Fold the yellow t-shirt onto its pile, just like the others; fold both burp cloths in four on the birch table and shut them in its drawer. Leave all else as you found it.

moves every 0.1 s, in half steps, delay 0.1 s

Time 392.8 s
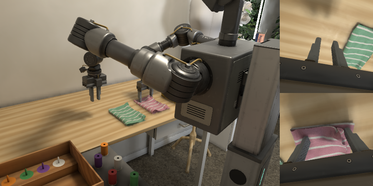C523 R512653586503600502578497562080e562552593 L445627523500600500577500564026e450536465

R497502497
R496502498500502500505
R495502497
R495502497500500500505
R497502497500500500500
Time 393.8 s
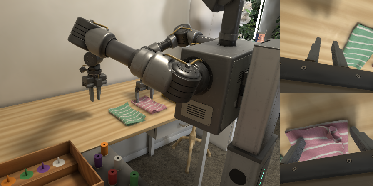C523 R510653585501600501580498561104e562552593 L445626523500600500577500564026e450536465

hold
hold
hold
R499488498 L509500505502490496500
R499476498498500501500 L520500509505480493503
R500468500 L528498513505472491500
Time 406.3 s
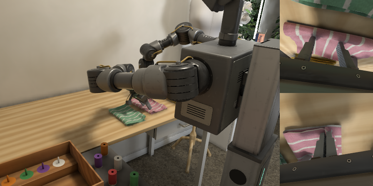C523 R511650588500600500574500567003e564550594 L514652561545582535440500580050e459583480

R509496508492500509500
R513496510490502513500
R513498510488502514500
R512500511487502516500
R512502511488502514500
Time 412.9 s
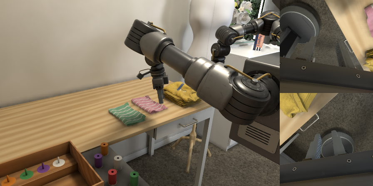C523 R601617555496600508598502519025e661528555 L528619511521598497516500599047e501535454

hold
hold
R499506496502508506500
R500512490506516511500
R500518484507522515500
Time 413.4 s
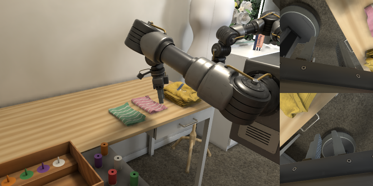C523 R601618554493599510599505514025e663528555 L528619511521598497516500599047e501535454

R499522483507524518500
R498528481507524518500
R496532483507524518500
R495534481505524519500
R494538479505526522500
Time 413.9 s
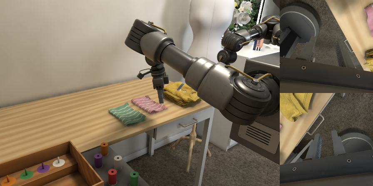C523 R601624550482597518598519495025e666534557 L528619511521598497516500599047e501535454

R491540479505526522500
R487546480505526522500
R485548481503524523500
R482552481503524523500e485546510
R482552484502526524500
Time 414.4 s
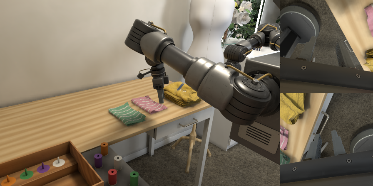C523 R598635545469591526590538476025e664545560 L528619511521598497516500599047e501535454

R479552486502526524500
R478554489502524524500
R475554492502522524500
R474554493500522526500
R472550494498522527500
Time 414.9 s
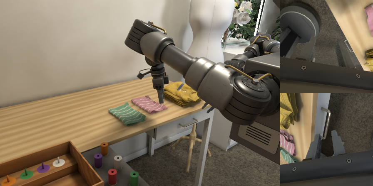C523 R592648542457584534574554460025e660560561 L528619511521598497516500599047e501534454

R473548496497522525500
R478544498497520525500
R478542498497518525500e538576493
R479538499497518525500e547578491
R480530501499516524500
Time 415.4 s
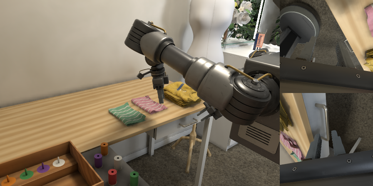C523 R586659542447575540553566447025e665579560 L528619511521598497516500599047e501534454

R486524501498514522500
R491514502498510514500
hold
hold
hold
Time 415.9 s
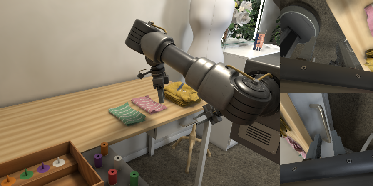C523 R584663542443570543542570443025e671588558 L528619511521598497516500599047e501535454

hold
R497504503
R492510506
R486518511
R483522514
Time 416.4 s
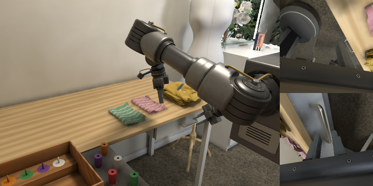C523 R583664543443570543543570443025e671589557 L528619511521598497516500599047e501535454

R478524515
R480526516
R478524515
R481524515
R482520512
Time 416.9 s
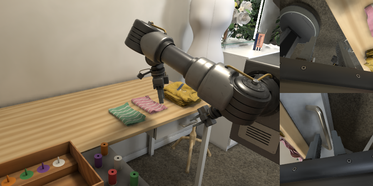C523 R578670547442570543543570443025e667592556 L528619511521598497516500599047e501535454

R488516510
R493508503
hold
R500500500
R500500500501500502476
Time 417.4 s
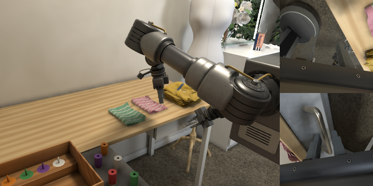C523 R576672548442570543543570443025e666594556 L528619511521598497516500599047e501535454

hold
hold
hold
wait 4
R503500495
R508500488
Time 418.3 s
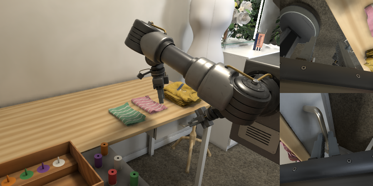C523 R576672548442569543542571444010e666594556 L528619511521598497516500599047e501535454

R515500480
R522500470e507502499
R527500463
R530500458497500500500
R534500453
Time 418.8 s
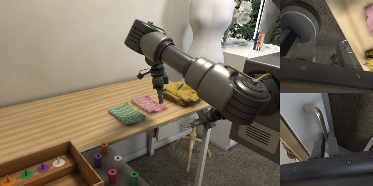C523 R579672544442569544542571444010e667595556 L528619511521598497516500599047e500535453

R536500448
R537500444
R537500444e517538483
R538500442e520556474
R538500439e516576462
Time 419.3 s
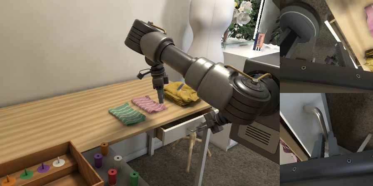C523 R587672533442569544542571444010e671601553 L528619511521598497516500599047e501534454

R537500440e508592450
R536500443e513606433
R532502444e527614419
R530504445e560620396
R526504449e576608388
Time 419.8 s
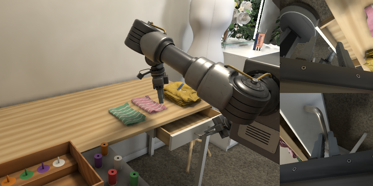C523 R595672523442568544542572444010e677625537 L528619511521598497516500599047e500534454

R523504456e575588392
R518504465e553560416
R512504473e533538443
R507504479e516518469
Re506508485
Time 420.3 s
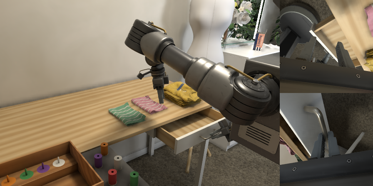C523 R599672517442568544542572444010e689639519 L528619511521598497516500599047e501535454

hold
hold
R505504481
R508504475
R513504469
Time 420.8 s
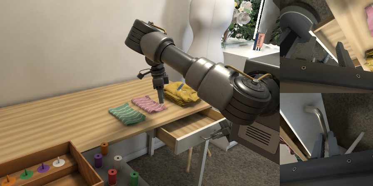C523 R600672516442568544542572444010e690641516 L528619511521598497516500599047e501535454

R515504468
R515504468
R513504472
R508504478
hold
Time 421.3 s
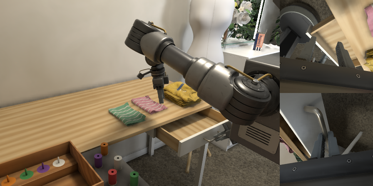C523 R603672512442568544542572444010e695645505 L528619511521598497516500599047e501535454

hold
R508504478
R515504468e527516438
R520504458e533520417
R522504457e535514418
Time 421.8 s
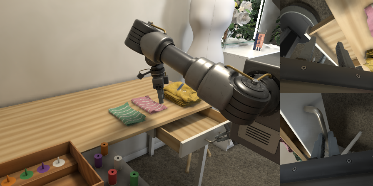C523 R605672510442568544542572444010e698647497 L528619511521598497516500599047e501535454

R520504458e531510424
R518504462e530506432
R512504470e519502454
hold
hold
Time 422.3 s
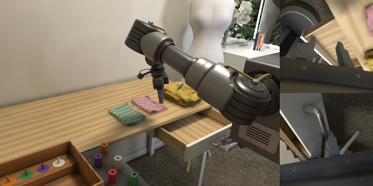C523 R609672504442568544542572444010e704649484 L529619511521598497516500599047e501535454

hold
hold
R505504478
R513504469e516498462
R520504461e524496447
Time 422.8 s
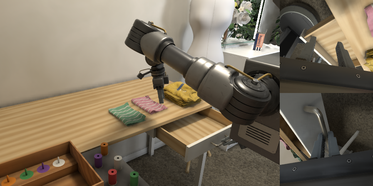C523 R610672502442568544542572444010e705649481 L528619511521598497516500599047e501535454

R518504462e524496450
R512504470e515496468
Re505498483
hold
hold
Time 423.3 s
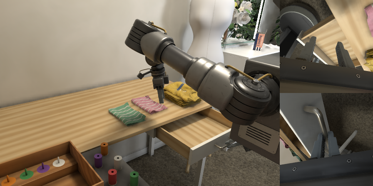C523 R613672499442568544542572444010e709648475 L529619511521598497516500599047e501535454

R504504479
R510504471e516494469
R515504465e523490456
R515504465e522488457
R510504471e514492473
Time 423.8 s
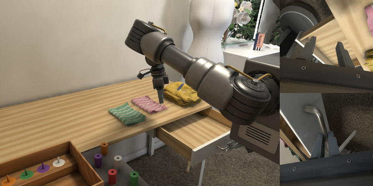C523 R615672495442568545542572444010e712647469 L529619511521598497516500599047e501535454

Re506496488
hold
hold
R498504488496498498516
hold
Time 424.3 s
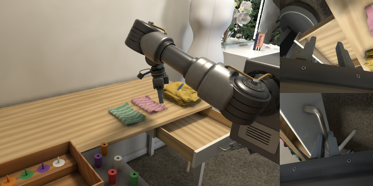C523 R616672494442568544542572444010e713647467 L529619511521598497516500599047e501535454

hold
hold
R499500498498500501500
hold
R504498499503500503500
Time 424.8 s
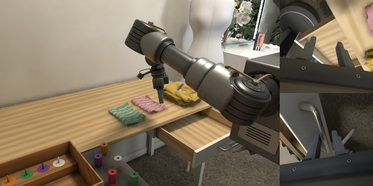C523 R616672493442569543542571443026e713647467 L528619511521598497516500599047e501535453

R509490492507500505500e524486488
R516484487512500508500e538476474
R517478483514500512500e546472471
R519478485516500510500e545472482
R518478488514500512500e538474490
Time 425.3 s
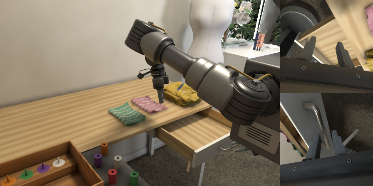C523 R619669490438561549537578450026e721642463 L528619511521598497516500599047e501535454

R514484492512500508500e527480496
R508492494
hold
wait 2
R500496500 L500496500
R500484500e500484500 L500482500e500484500
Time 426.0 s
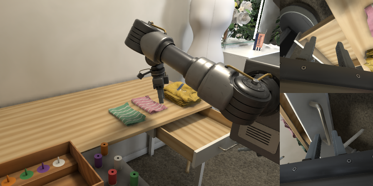C523 R621666489435556552534582454026e725639462 L528619511521598497516500599047e501534454

R500466500e500466500 L500464500e500466500
R500448500e499452498 L500448500e500450500
R500440500e499452493 L500442500e502444499
R500446500e498452494 L500446500e502448499
R500450500e499452498 L500450500e500450500
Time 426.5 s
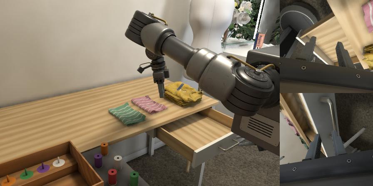C523 R621656489436556552534582454026e725629461 L528609511521598497516500599047e501524453

R500458500e501452504 L500458500e498456501
R500470500e502456512 L500470500e498464501
hold
hold
hold
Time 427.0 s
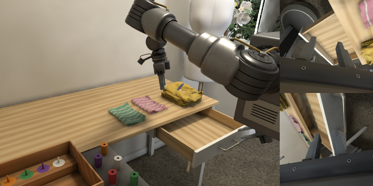C523 R621649489436556552534582454026e725622463 L528602511521598497516500599047e501517454

hold
hold
R496484501504494505500 L496500498500496500500
R491472505510488510503 L492504499498494501500
R483466511514482512500 L487508500500490503500
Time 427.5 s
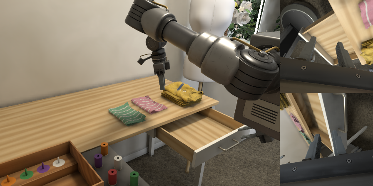C523 R620647489432553551534584457028e726621465 L528602510520598497514500599047e500517453

R475472517514482512500 L488510502500488503500
R465476523512482511500 L486510501500486503500
R456482528510484510500 L484510500498486504497
R450488537505486503500 L479512499499484506500
R449490548497490497504 L479512499499482506500
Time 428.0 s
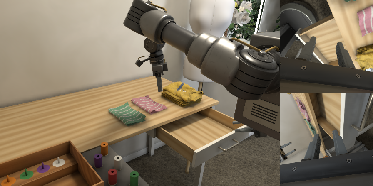C523 R612642495422543545532590470029e725621479 L524604511518598499503501600044e499519453

R448490554492492491500 L477514500499482506500
R450490553490494488504e443514582 L478514502498480504500
R450490553490494488500e441504596 L477516500499478506500
R453490553490492488500e445488613 L476516499499478506500
R453488553490492488500e449468631 L476518499498478507500
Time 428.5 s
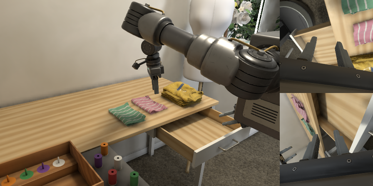C523 R600639508424553538541584466034e712623500 L519608511513599501486501599044e497522452

R455486549490492488503 L474516500498478507500
R459486545490494490500e455412662 L477516500499480506500
R464488544492494491500e455388662 L477514500498480504500
R467488539492494491500e448370652 L479514499498482504497
R469488538491494489500e435364637 L479512499498482504500
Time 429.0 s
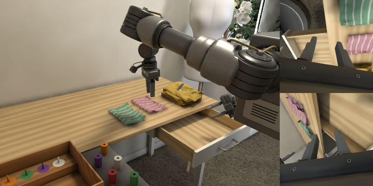C523 R589636519427561530550578463037e700603535 L513612511509600501469502595044e497524452

R470490537490494490500e425370614 L479514499499482506497
R471490541488494489503e420378592 L477514500499480506500
R468488543489492486500 L479514499499480506500
R466484547489492486500 L479514499499482506500
R467486545489494486500 L479514499499482506500
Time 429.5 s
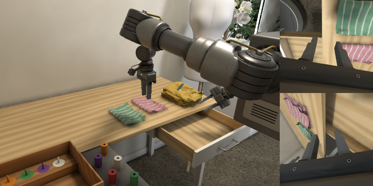C523 R581633530431569522558571460037e682577555 L508615511505600501455501589041e496527452

R470486529487498484500 L480514498498482504500
R471484515489504483500 L482512499498484504500
R469482507489510480500 L484510500498486504500
R465482508489512480500 L484508500500488503500
R462480510488514479500 L487508500500490503500
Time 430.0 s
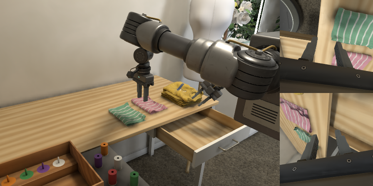C523 R574629534442579518565559452040e664563560 L504618510501600500444501583041e496529453

R460482511487514477500 L490508500500490503500
R454478513487516474500
R450480514486516473500
R447480514486516473500
R444482514485516471500e402442471 L499500498e500498500
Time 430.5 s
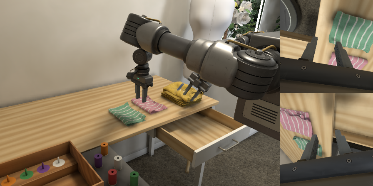C523 R563624538462591515569539438040e642551557 L503619511500600500440500580041e496530453

R444482517485516471500e400434462 Le499498498
R444484517486516473500e400436455
R446486515487516474500e405444448
R446488515488516476500e402452438
R448490518488514479500e405466433
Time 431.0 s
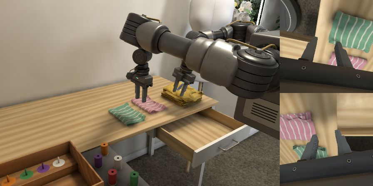C523 R550621541485599507566515426040e618537545 L502619510500600500440500580041e496530453

R451490516488512479500e406476424
R456492515491512482500e409486419
R462492513493510485500
R473494508495506491500
hold
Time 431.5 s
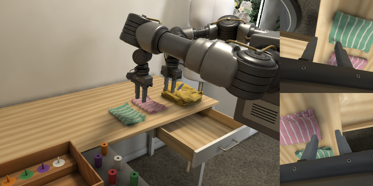C523 R540619544500600500560500420040e598535527 L502619510500600500440500580041e496530453

hold
R503500503
hold
hold
B503500500
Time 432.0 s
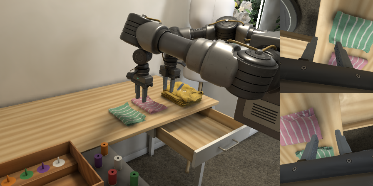C523 R540619545500600500560500420040e597535526 L502619510500600500440500580041e496530453

B513500501
B526500503
B539500507
B549501509
B557501510
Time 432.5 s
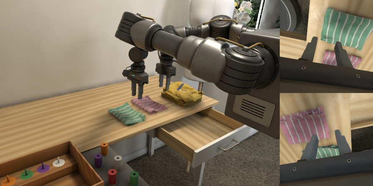C523 R530619556500600500560500420040e588535538 L494619522500600500440500580041e487530464

B559501508
B559501506
B553501506
B545501504
B533501503
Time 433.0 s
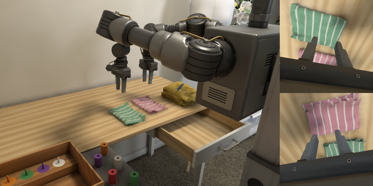C523 R509620577500600499562499422040e568535560 L473620542500600500438500578041e469530484

B520501501
hold
hold
hold
hold
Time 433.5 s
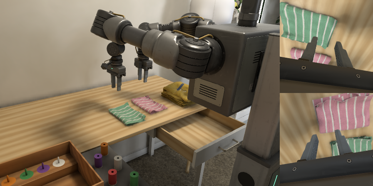C523 R507619580500600500562500422040e564535564 L471619545500600500437500578041e466530487

L497502503
hold
hold
hold
hold
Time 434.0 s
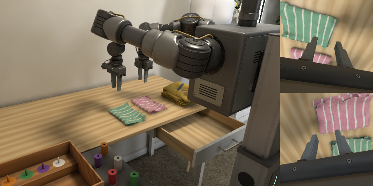C523 R506619580500600500562500422040e564535564 L470619545500600500438500578041e466530488

hold
hold
R500508500 L503508503 B500500500
R501518502 L508518504
R501528502500502500500 L512528508500502500500
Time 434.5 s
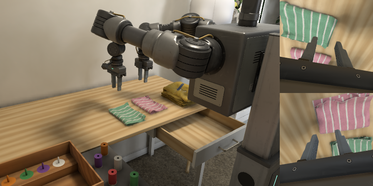C523 R507620581500600500562500422040e564536564 L471620546500600500438500578041e466531488

R501536502 L512534511
R501542502500502500500 L512542511500502500500
R501546502500502500500 L515548509500502500500
R501550502 L515550509500504500500
R500552500500502500500 L512552508
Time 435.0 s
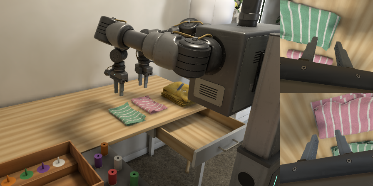C523 R507630581500600499561499421040e563543563 L474631548500600500439500579041e468538492

R501554502500504500500 L509552508
R501552502 L508552507500502500497
R500548503 L507548505
R500544500503502500500 L505542503501504502500
R500536500 L504536502
